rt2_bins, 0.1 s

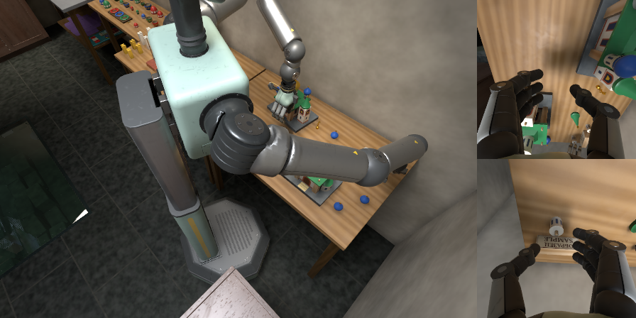R 728 -210 873, 30 23 -93, -61 79 0, 53, tips 0 -36 145, 23 34 147, 0 35 147, -23 34 146. L 422 159 973, 0 0 -100, 92 39 0, 44, tips 0 31 145, 23 -30 146, 0 -30 147, -23 -29 146. Base. Camera -33 -574 1865, 16 54 -82, 93 -36 -5

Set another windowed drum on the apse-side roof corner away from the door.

0 127 128 125 128 128 126 155 128 132 128 128 125 128 128 125 128 128 125 128 128 128 128 128 128 128 166 128 128 128 128 128 128 128 128 128 128 128 128 128 128 128
